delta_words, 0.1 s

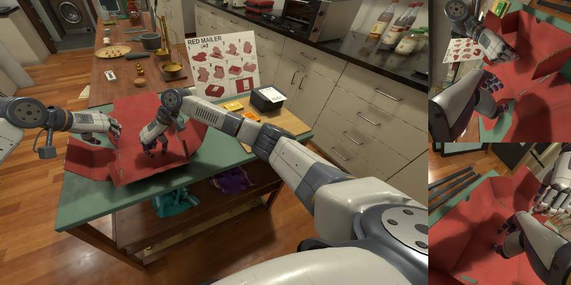R -211 491 419, -1 100 1, -91 -1 -40, 14, tips 15 26 124, 15 67 125, 7 43 74, -9 40 66, -21 39 60. L -365 416 417, -19 93 33, -87 0 -49, 39, tips 14 -20 124, 23 -73 125, 4 -75 126, -12 -75 122, -27 -77 109. Base. Camera 1288, 0 72 69, 100 0 0

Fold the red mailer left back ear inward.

R right 1 down 11 away 1 tipright 1 close 1t502502500i500501500m500500500l500500500 L left 14 up 21 away 31 tipnear 4 tipright 2 open 3t500502500i498497501m500500500r500500500l500500500 B500500500
